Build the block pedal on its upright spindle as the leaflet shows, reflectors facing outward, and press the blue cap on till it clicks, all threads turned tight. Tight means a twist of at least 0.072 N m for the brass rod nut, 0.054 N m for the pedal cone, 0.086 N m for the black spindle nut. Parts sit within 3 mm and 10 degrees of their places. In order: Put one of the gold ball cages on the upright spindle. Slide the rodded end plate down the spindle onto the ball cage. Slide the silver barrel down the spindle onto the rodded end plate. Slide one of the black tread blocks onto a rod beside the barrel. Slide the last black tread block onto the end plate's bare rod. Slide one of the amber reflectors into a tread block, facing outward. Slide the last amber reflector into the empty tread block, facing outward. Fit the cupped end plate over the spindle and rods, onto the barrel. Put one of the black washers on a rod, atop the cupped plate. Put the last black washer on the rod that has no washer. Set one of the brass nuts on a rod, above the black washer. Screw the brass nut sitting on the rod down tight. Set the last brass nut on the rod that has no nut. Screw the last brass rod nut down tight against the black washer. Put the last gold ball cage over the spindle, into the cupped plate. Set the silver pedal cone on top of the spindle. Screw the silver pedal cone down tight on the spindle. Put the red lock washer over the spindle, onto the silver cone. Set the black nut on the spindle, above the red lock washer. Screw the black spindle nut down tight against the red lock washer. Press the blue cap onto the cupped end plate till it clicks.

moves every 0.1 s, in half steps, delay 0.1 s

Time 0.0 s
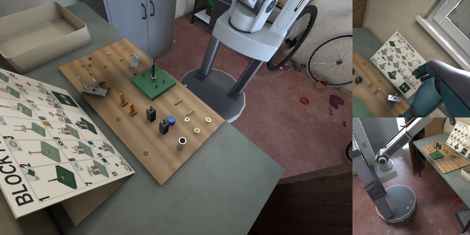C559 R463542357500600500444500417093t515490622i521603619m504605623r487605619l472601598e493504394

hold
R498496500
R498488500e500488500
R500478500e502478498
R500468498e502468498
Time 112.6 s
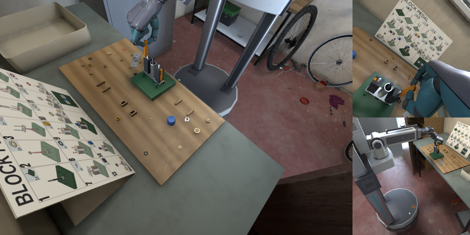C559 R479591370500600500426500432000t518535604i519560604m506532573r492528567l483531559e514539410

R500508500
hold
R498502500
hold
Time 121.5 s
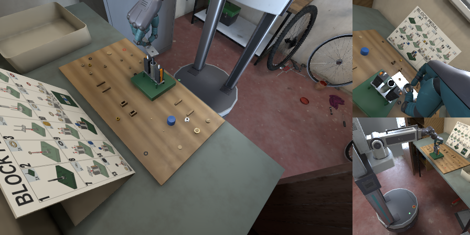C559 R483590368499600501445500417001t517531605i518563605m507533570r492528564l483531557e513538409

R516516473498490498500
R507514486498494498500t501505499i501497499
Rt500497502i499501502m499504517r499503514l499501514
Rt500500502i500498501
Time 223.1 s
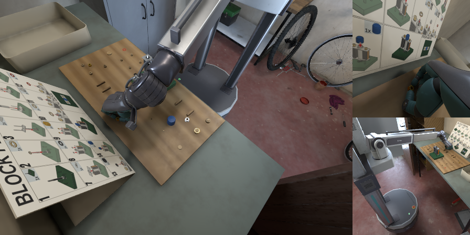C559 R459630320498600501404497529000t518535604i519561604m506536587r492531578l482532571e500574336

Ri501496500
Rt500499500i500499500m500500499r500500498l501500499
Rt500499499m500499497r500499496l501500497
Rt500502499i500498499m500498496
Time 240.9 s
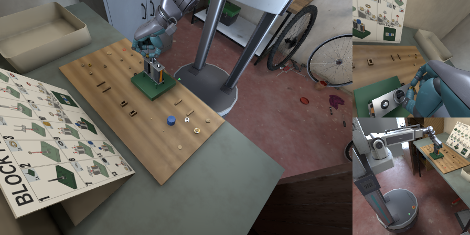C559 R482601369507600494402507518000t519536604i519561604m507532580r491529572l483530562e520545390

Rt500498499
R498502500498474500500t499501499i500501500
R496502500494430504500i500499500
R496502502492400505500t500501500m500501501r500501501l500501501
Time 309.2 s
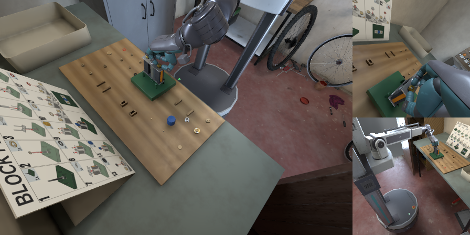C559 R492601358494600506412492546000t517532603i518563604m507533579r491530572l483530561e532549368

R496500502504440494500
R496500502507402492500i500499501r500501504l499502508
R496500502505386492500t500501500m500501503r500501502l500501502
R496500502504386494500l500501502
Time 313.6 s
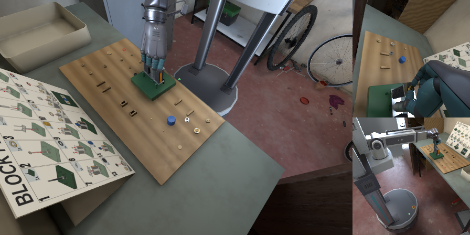C559 R491601358494600507491506401000t518536603i519560603m506535584r491531577l482532568e511546401

R502500502494608506500t501507497i501493497m500498496r500499496l502500496
R502500500493604508500m500499496r500499496l501499496
R502500500493604508500m500499496r500499496
R502500500493608508500i501493496m500499496r500499496l501499496
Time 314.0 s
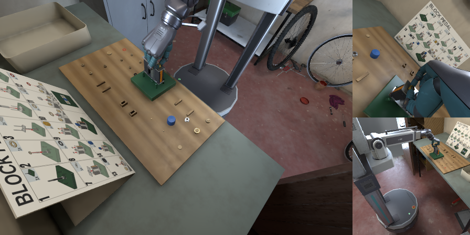C559 R492601358496600506424501435000t518537603i519559604m507533579r492530573l483531563e527547395

R502500498495616510500t501507496m500499496r500499496l501500496
R502500498495618510500t500504498i501496498m500500498r500500498l500500499
R500500498495622510500t500501500i500499500m500501502r500501502l500500502
R500500498497600508500t500499500i500501500
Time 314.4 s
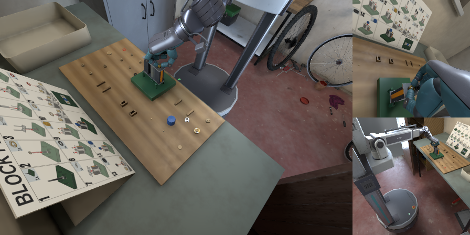C559 R492601359495600505401495513000t518537603i519560604m507533576r492529569l484530560e533549375

R500500498500552504500
Rt500498500i500501499m500500501
R498500502i500501500
R498500502500502500500t500496501i499503500
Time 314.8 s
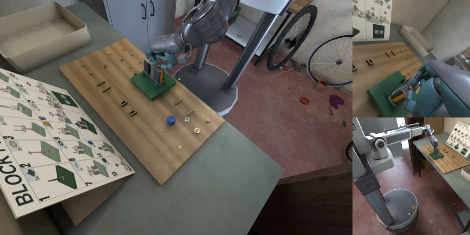C559 R492601358494600506411492546000t518535604i519561604m507533578r492530572l483530562e532549368

R498500502500502500500t500497500i499503501
Rt500499500
R498500502502478498500t500501499i499502501
R498500502504434494500
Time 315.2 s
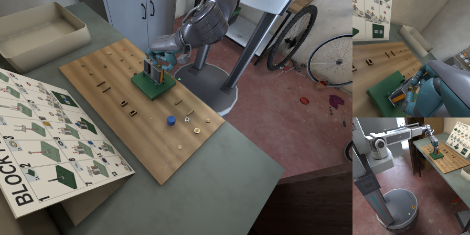C559 R492601358494600506411492545001t518532604i518562604m507533579r492530572l483530562e532549369

R498498502507400492500
R496498502507386492500i500499500m500501503r500500502l500500503
R494500500504386494500r500500503
R494500500502388494500m500501503
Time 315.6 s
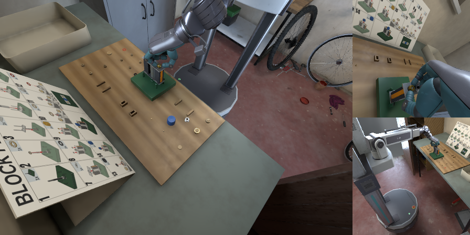C559 R492601358495600508403497475000t518533603i518563605m507534580r492530573l483530563e531548389

R494498500502394494500t500500501m500501502l500501502
R494498500502396494500
R494498498505398492500t499501501i500499500m499502505r499501503l499502506
R494498496505394492500t500504500i501495499l499502505
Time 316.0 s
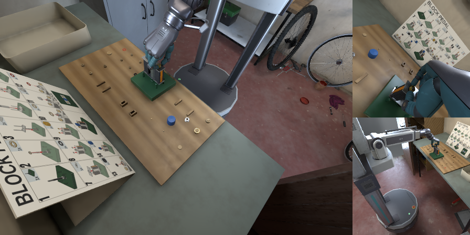C559 R492601358494600508448504415001t518533604i518563605m507535582r492530575l483531566e519546400

R494498496503392492500t500505500
R494498496500418494500i501495499
R494500498500460496500t500500499i500499499r500500499
R498502500498526500500t500503497i501497498m501499498r500499497l501500498
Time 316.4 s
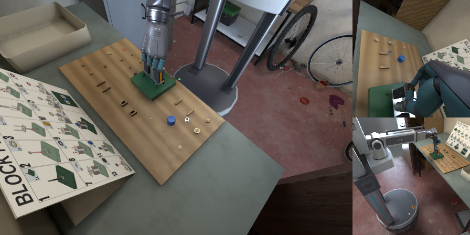C559 R491601357493600506509507401000t518535605i519559604m506536586r491531579l482532570e505546399

R498502502496584504500t500507495i501494496m501498496r501499496l501499496
R502500504494608506500i501495497l502499496
R502498502491608507500i500495497m500498496r500499496l501499496
R500498502491606507500i501494497m500498496r500499496l501499496
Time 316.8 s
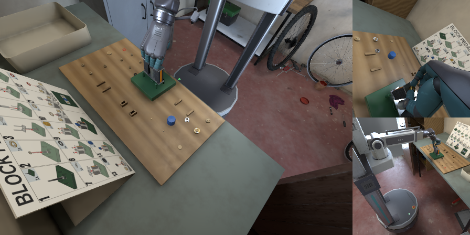C559 R492601358495600507454504411000t518536603i519559603m507534583r492530575l483531566e521546400

R500500500493604508500m500498496r500499496l501499496
R500500500495606508500m500499496r500499496l501500496
R500500500495614510500m500499496r500499496l501500496
R500500500493618510500t500503498i500496498m500499498r500500498l500500499
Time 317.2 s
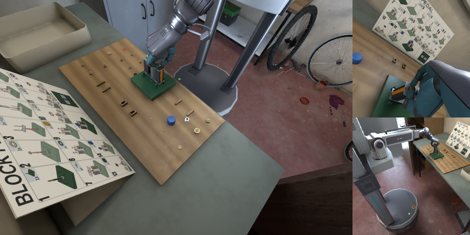C559 R492601358496600506405498469000t518537603i519559604m507533578r492529571l484531561e532548386

R502500500493620510500t500501500i500499500m500500502r500500501l500500502
R502500500495602508500t500499500i500500499r500501503
R502500500500556504500i500500499l500500502
R502500502502518500500t500498500i500500499
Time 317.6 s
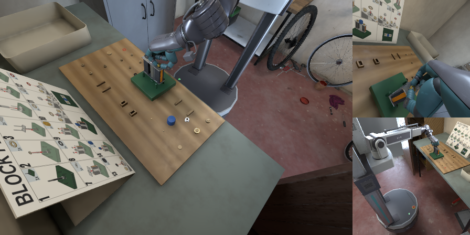C559 R492601358494600505410492543000t518536603i519561604m507532579r492529572l484530562e532549368

Rt500498500
Rt500496501i500502500
Rt500496500
R498500500500498500500t500499500
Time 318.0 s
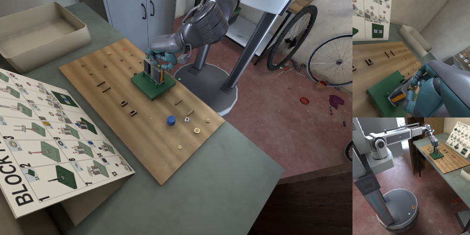C559 R493601358494600507412492546000t518533604i519562604m507532579r492530573l484530562e532549368

R496500500502466498500
R496502500504420494500
R496500502505392492500t500501500i500499500
R496498502505384492500
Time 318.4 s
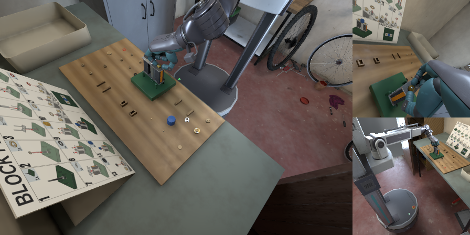C559 R492601358495600507401494511000t518533604i519563604m507532579r492530573l484530562e533549380

R494498500504384494500
R494500498504390494500
R494500500502394494500
R492498499502396494500m500501501l500500501
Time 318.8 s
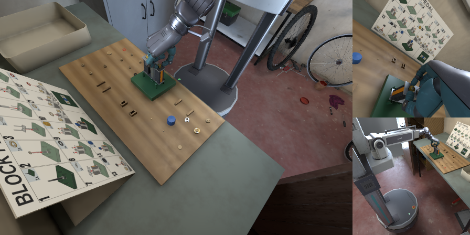C559 R492601358495600508424501435000t518533604i519562604m507532579r492530573l484530562e525547397

R492498497502396494500t500502500i500498500m499504507r499502505l499502509
R494498496505390492500t500504501i500496500
R494498496505398492500t500504500l499502507
R494498496500432494500t500502500i499500500r500500501
